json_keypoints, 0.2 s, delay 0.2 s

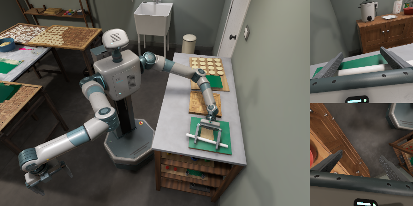R 496 -636 1049, 0 0 -100, 0 100 0, 128. L 764 191 915, 53 -79 -31, -83 -56 0, 128. Base. Camera 1063 -441 1971, -55 41 -72, 61 79 -1
{"right": {"points": [496.3, -636.3, 1169.3, 495.9, -710.3, 1049.4, 495.9, -562.3, 1049.3]}, "left": {"points": [700.3, 286.0, 951.8, 702.6, 150.1, 914.5, 825.4, 232.7, 914.6]}, "base": [0.0, 0.0, 0.000]}

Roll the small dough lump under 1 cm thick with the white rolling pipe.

{"right": {"points": [495.5, -636.6, 1169.3, 495.2, -710.6, 1049.3, 495.2, -562.6, 1049.3]}, "left": {"points": [697.2, 289.6, 921.9, 699.8, 153.7, 884.6, 822.4, 236.5, 884.7]}}
